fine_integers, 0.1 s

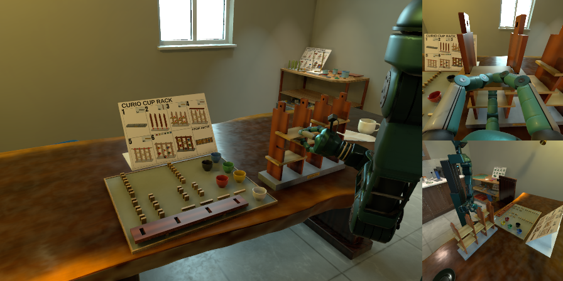R 254 -487 228, 72 -69 -4, -62 -62 -48, 2, tips 0 -6 148, 6 3 148, -13 8 151. Base. Camera 250 531 605, 30 -87 -39, -94 -34 2
25380,-48665,22820,17245,-12691,20435,195,0,-595,14840,585,338,14838,-1309,756,15147,0,0,0

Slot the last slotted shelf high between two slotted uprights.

25775,-48980,22810,17248,-12681,20438,2658,0,1427,13411,-2184,-1244,12339,2192,-1245,12150,0,1,-1
